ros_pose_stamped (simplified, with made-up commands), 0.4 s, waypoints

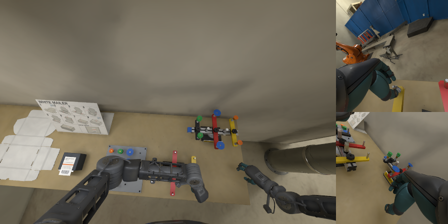R 156 -429 1054, 1 0 -100, 93 38 1, 38, tips 15 20 124, 24 73 126, 6 74 125, -10 40 66. L 81 -152 1024, 0 0 -100, 87 48 0, 24, tips 15 -28 124, 24 -66 125, 6 -67 126, -10 -40 65. Base. Camera 219 -3 1836, 40 -2 -92, -5 -100 0
right_pose: {position: {x: 0.1559, y: -0.4286, z: 1.0537}, orientation: {x: 0.559, y: 0.829, z: 0.004, w: 0.005}}
right_gripper: {position: 0.0381}
right_thumb: {thumb_x: 0.0147, thumb_y: 0.0205, thumb_z: 0.1241}
right_index: {index_x: 0.0239, index_y: 0.0733, index_z: 0.1256}
right_middle: {middle_x: 0.0060, middle_y: 0.0738, middle_z: 0.1254}
right_ring: {ring_x: -0.0100, ring_y: 0.0403, ring_z: 0.0660}
left_pose: {position: {x: 0.0805, y: -0.1519, z: 1.0236}, orientation: {x: 0.507, y: 0.862, z: 0.002, w: 0.000}}
left_gripper: {position: 0.0241}
left_thumb: {thumb_x: 0.0150, thumb_y: -0.0275, thumb_z: 0.1243}
left_index: {index_x: 0.0236, index_y: -0.0663, index_z: 0.1254}
left_middle: {middle_x: 0.0064, middle_y: -0.0670, middle_z: 0.1255}
left_ring: {ring_x: -0.0099, ring_y: -0.0403, ring_z: 0.0654}
base: {forward: 0.0000, left: 0.0000, turn_left: 0.000}

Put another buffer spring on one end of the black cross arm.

right_pose: {position: {x: 0.1557, y: -0.4274, z: 1.0533}, orientation: {x: 0.559, y: 0.829, z: 0.004, w: 0.005}}
right_gripper: {position: 0.0379}
right_thumb: {thumb_x: 0.0146, thumb_y: 0.0207, thumb_z: 0.1241}
right_index: {index_x: 0.0238, index_y: 0.0738, index_z: 0.1256}
right_middle: {middle_x: 0.0060, middle_y: 0.0737, middle_z: 0.1254}
right_ring: {ring_x: -0.0100, ring_y: 0.0401, ring_z: 0.0660}
left_pose: {position: {x: 0.0877, y: -0.0523, z: 1.0459}, orientation: {x: 0.307, y: 0.952, z: 0.002, w: 0.002}}
left_gripper: {position: 0.0272}
left_thumb: {thumb_x: 0.0151, thumb_y: -0.0261, thumb_z: 0.1243}
left_index: {index_x: 0.0234, index_y: -0.0675, index_z: 0.1254}
left_middle: {middle_x: 0.0063, middle_y: -0.0681, middle_z: 0.1255}
left_ring: {ring_x: -0.0099, ring_y: -0.0404, ring_z: 0.0657}
base: {forward: 0.0000, left: 0.0002, turn_left: 0.000}
